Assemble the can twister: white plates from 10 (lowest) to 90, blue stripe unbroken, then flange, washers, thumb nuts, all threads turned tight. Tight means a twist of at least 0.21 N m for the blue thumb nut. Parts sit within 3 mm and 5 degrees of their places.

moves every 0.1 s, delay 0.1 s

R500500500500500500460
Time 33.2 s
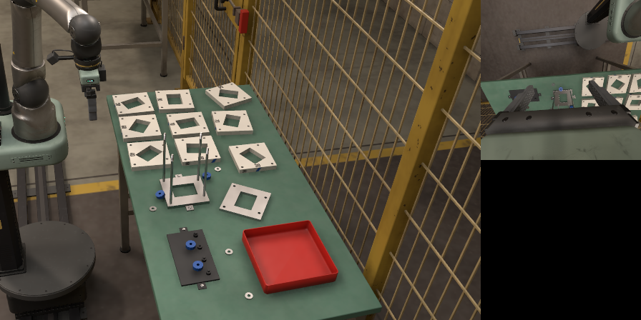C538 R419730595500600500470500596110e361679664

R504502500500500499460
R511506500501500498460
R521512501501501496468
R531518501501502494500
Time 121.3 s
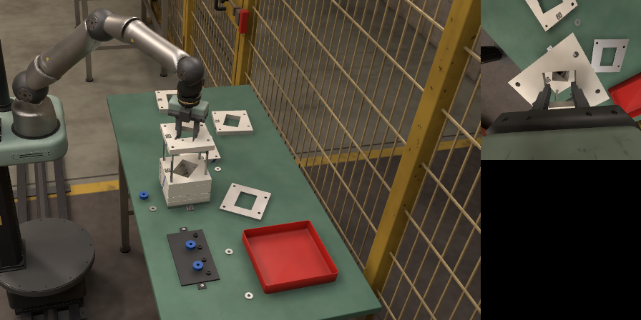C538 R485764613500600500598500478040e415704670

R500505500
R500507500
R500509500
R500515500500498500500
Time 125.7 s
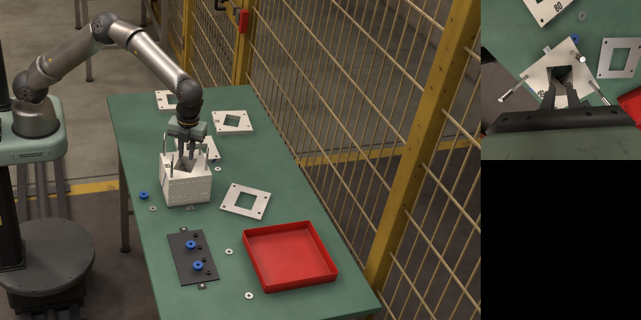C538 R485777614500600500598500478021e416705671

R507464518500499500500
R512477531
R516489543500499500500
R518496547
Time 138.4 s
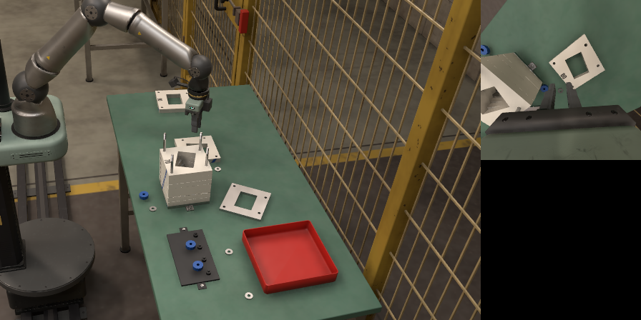C538 R491788658500600500517500599021e410699683

R504532527500479500500
R503532521500484500500
R502534514500489500500
R501531508501494500500
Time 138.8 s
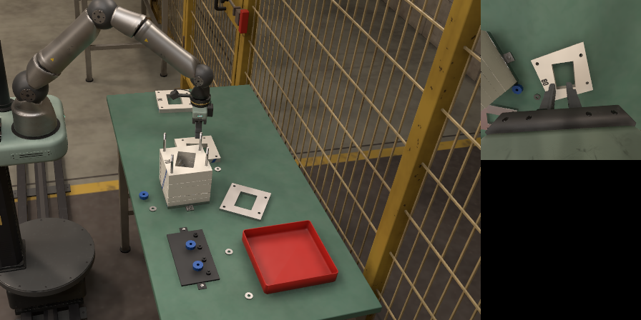C538 R493802668500600500491500600021e414702685

R500523503
R500514500500499500500
hold
hold
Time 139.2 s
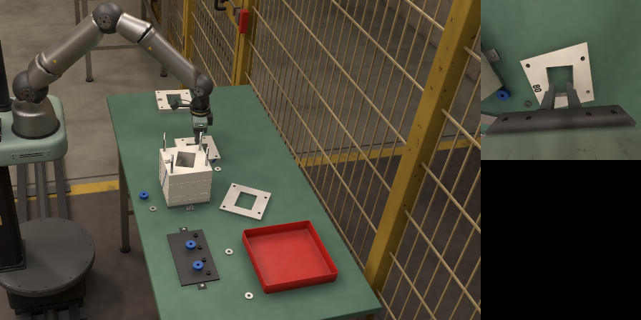C538 R493810669500600500488500599021e417705685

hold
hold
hold
R499509500
R499517500
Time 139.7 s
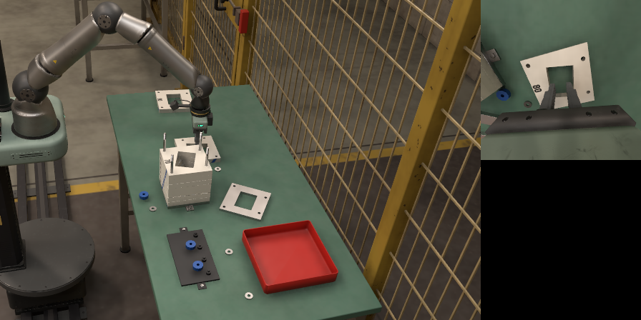C538 R493811669500600500488500599021e417705685

R500519500
R500515500
R500510501
R500505501500501500518
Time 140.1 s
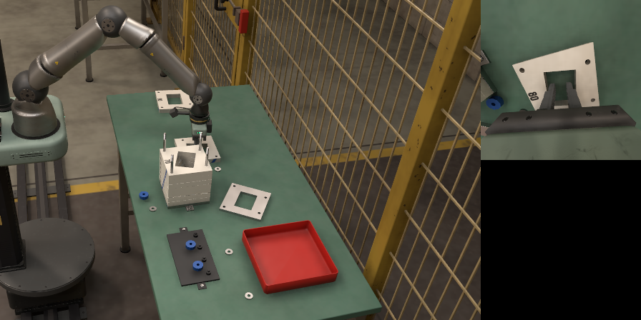C538 R493818669500600500488500599021e420708685

hold
hold
hold
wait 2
R500491500500500500514
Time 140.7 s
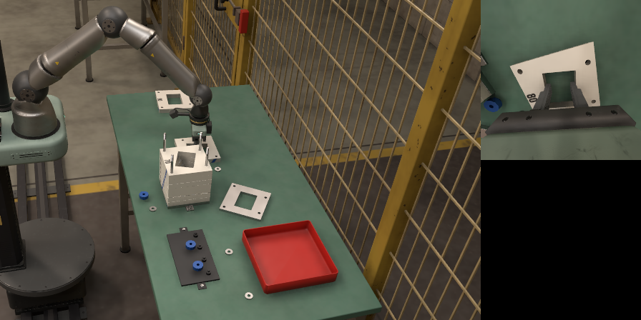C538 R492818669500600500489500599037e420708685

R500481500
R500467499500503499500
R500457497500508500500
R500452495500514500500
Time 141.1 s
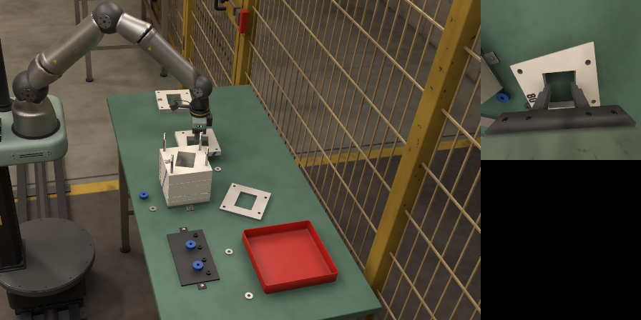C538 R492805668500600500495500600040e415703685

R500452494500518500500
R499451493500521500500
R499450493500522500500
R499452492500522500500
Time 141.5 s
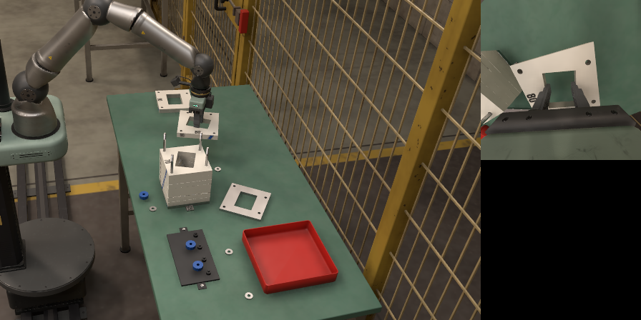C538 R492783665500600500526500597040e408697686

R498455489500522500500e493495503
R498460484500522500500e496497501
R497467479500522500500
R496476471500522500500
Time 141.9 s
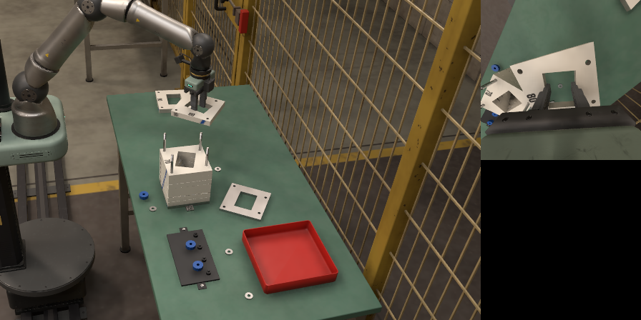C538 R491765658500600500557500582040e405696686

R495483465500522500500
R495490459500522500500
R494496454500522500500
R493499451500522500500
